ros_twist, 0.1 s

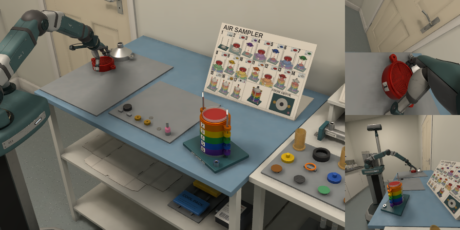R -38 740 30, 14 5 -99, -32 95 0, 96, tips 14 -28 114, 21 122 114, 4 122 115. Base. Camera 1264 -856 1085, -42 71 -56, 88 47 -6

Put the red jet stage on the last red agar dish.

twist: {linear: {x: -0.001, y: -0.003, z: -0.004}, angular: {x: 0.00, y: 0.00, z: 0.00}}
gripper: {position: 0.096}
thumb: {thumb_x: 0.000, thumb_y: 0.000, thumb_z: 0.000}
index: {index_x: 0.000, index_y: 0.000, index_z: 0.000}
middle: {middle_x: 0.000, middle_y: 0.000, middle_z: 0.000}
cmd_vel: {linear: {x: 0.000, y: 0.000}, angular: {z: 0.00}}
